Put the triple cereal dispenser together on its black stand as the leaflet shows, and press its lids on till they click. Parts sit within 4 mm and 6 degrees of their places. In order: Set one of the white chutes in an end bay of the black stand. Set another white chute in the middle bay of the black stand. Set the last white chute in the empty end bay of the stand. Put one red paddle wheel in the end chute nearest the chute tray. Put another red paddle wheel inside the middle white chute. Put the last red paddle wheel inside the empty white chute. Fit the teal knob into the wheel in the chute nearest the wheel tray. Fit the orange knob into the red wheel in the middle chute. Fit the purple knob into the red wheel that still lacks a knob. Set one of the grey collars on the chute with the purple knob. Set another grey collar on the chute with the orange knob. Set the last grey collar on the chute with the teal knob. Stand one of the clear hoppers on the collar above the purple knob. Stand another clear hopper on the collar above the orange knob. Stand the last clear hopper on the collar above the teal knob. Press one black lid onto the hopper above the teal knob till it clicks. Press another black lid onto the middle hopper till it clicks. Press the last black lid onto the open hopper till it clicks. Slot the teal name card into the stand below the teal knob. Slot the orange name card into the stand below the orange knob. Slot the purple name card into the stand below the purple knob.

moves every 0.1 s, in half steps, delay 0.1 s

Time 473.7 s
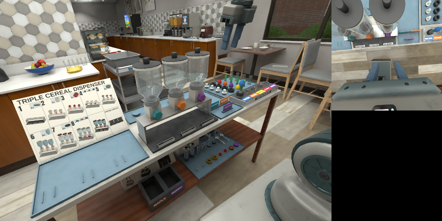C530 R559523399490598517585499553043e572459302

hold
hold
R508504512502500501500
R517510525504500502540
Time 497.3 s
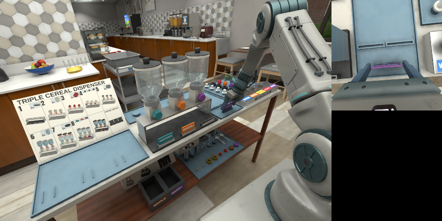C530 R589616451482594529585500553092e581502373

hold
R500500500499500502479
hold
R500500500500500500500
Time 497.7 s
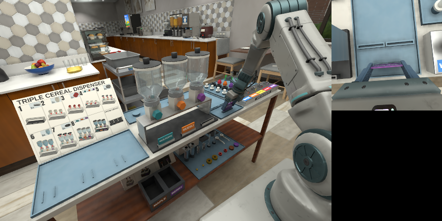C530 R589616451482594529585500553079e581502373

hold
hold
hold
R500482500
R498464499
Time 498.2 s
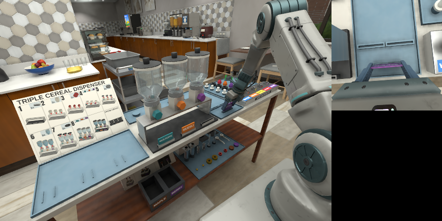C530 R589616451482594529585500553079e581502373

R485452489
R471456476
R449462462
R433470448
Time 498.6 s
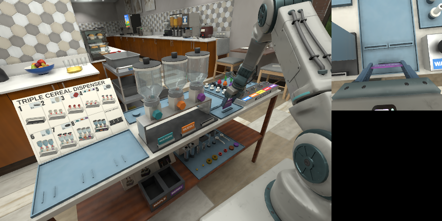C530 R588610450482594529585500553079e579496369

R420478438
R418482435e458454457
R416484434e456458456
R418486435e461462456
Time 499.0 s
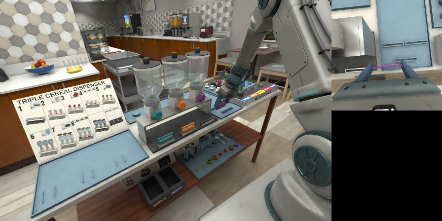C530 R574604439482594529585500553079e571486360

R419490437e466468458
R423496441e468474464
R440504453e476484476
R458512466e485494489
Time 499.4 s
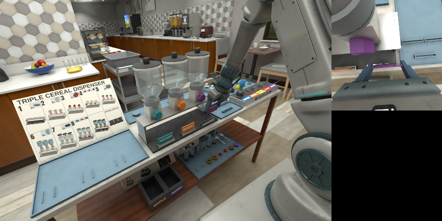C530 R557602426482594529585500553079e564479352

R480520482e498504504
R492524494e505510513
R500518500e506508511
Re502502505
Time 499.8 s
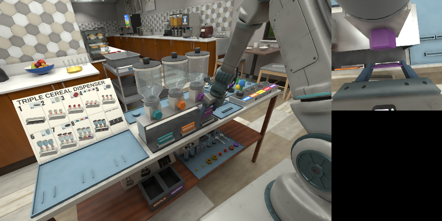C530 R550605420482594529585500553079e563479352

hold
hold
hold
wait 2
R501512498
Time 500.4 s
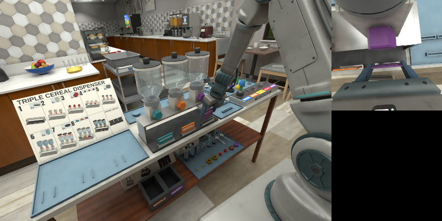C530 R550606421482594529585500553079e563480353

R502524496
R502532496
R501532498
R501530498
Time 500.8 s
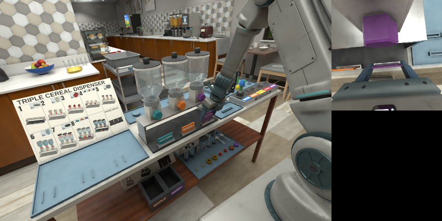C530 R550611420482594529585500553079e565482355

R501528498
R499520502
hold
hold
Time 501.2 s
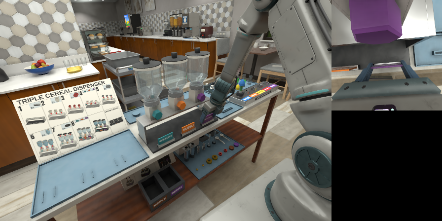C530 R550615420482594529585500553079e568484359

R500502500500500500513
hold
R500500500
hold
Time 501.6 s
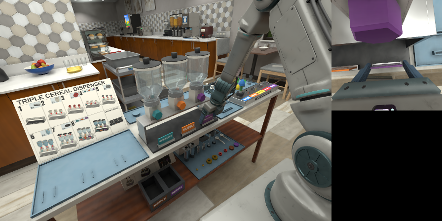C530 R550615420482594529585500553092e568485359

hold
hold
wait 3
R500480500
R504456502
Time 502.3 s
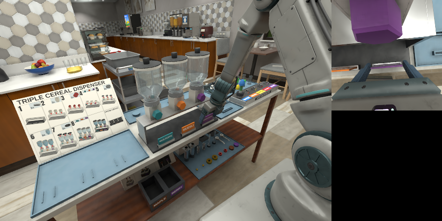C530 R550615420482594529585500553092e568484359

R516434498
R536428498e485462450
R555428499
R567434497
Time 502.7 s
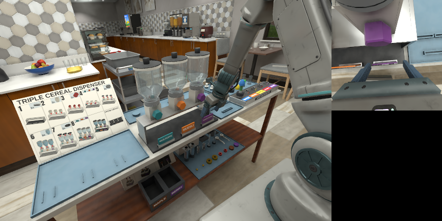C530 R554603420482594530585500553092e565478351

R571440497
R570446496
R554458498
R536472498
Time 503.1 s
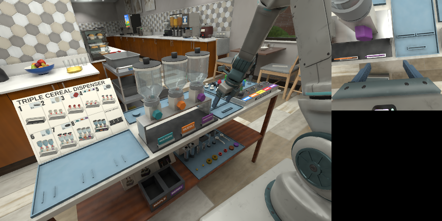C530 R567591419481594530585500553092e569472342

R517488501
R504496500
hold
hold
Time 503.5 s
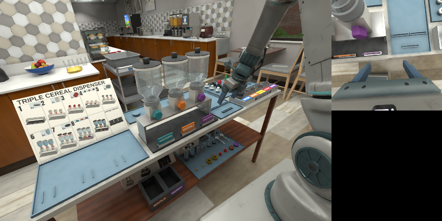C530 R572587419481594529585500553092e570471340

hold
hold
hold
hold
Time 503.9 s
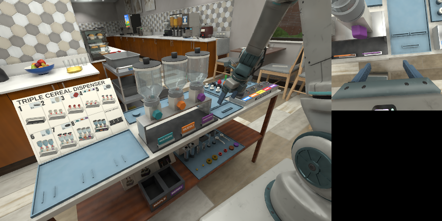C530 R572587419481594529585500553092e570471340

hold
hold
hold
hold
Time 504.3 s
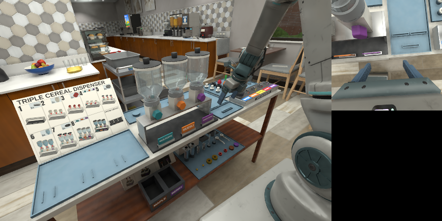C530 R572587419481594529585500553092e570471340

done
